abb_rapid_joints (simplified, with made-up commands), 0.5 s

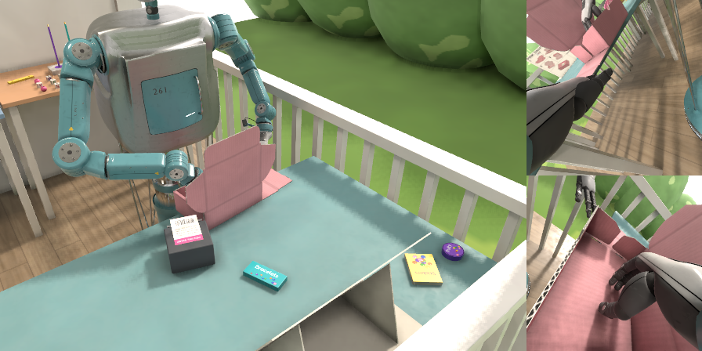R joints 48 29 -74 97 62 -47 -22, 396 -13 779, 1 5 -100, 17 98 5, 37, tips 16 20 124, 21 72 125, 4 72 125. L joints -47 38 4 114 79 -24 -65, 198 293 710, 10 -9 -99, -76 63 -14, 29, tips 56 -104 74, 27 -144 97, 4 -153 102. Torso joints 317. Base. Camera 1408 -536 1628, -69 48 -55, 58 81 -2
T_ROB_R: MoveAbsJ [48.2,29.4,-74.5,97.1,61.6,-46.8,-22.4], v10, fine, tool0;
T_ROB_R: g_MoveTo 36.9;
T_ROB_R: Set_thumb [15.6,20.3,124.0];
T_ROB_R: Set_index [20.9,72.0,125.0];
T_ROB_R: Set_middle [4.1,72.3,125.1];
T_ROB_L: MoveAbsJ [-47.5,38.4,4.0,114.3,78.6,-24.2,-65.1], v10, fine, tool0;
T_ROB_L: g_MoveTo 29.4;
T_ROB_L: Set_thumb [56.4,-103.9,74.1];
T_ROB_L: Set_index [26.6,-143.5,96.7];
T_ROB_L: Set_middle [3.9,-153.0,102.0];
Set_torso [317.2];
Set_base [0.0,0.0,0.0];

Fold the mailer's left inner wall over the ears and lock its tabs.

T_ROB_R: MoveAbsJ [47.5,29.5,-74.7,96.0,62.3,-45.4,-23.9], v10, fine, tool0;
T_ROB_R: g_MoveTo 34.0;
T_ROB_R: Set_thumb [14.5,23.3,124.0];
T_ROB_R: Set_index [20.8,72.2,125.0];
T_ROB_R: Set_middle [5.0,72.1,125.3];
T_ROB_L: MoveAbsJ [-52.5,45.3,12.6,124.9,76.8,-30.2,-56.0], v150, fine, tool0;
T_ROB_L: Set_thumb [55.2,-103.6,74.0];
T_ROB_L: Set_index [26.6,-143.6,96.6];
T_ROB_L: Set_middle [4.4,-152.7,102.5];
Set_base [0.0,0.1,0.0];
